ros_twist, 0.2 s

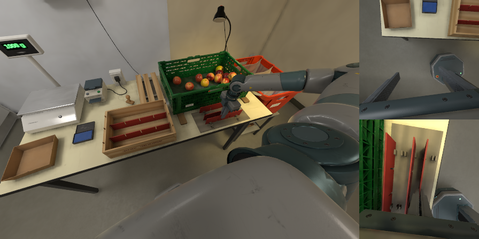R 404 -519 53, 0 0 -100, -98 19 0, 3. L 353 452 349, 0 0 -100, 0 -100 0, 128. Base. Head -29 54. Camera 117 -35 681, 51 -28 -81, -48 -88 0

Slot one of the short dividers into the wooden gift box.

right_twist: {linear: {x: 0.000, y: 0.002, z: 0.095}, angular: {x: 0.00, y: 0.00, z: 0.00}}
right_gripper: {position: 0.000}
left_twist: {linear: {x: 0.000, y: 0.000, z: 0.000}, angular: {x: 0.00, y: 0.00, z: 0.00}}
left_gripper: {position: 0.128}
cmd_vel: {linear: {x: 0.000, y: 0.000}, angular: {z: 0.00}}
head: {pan: 0.00, tilt: 0.00}
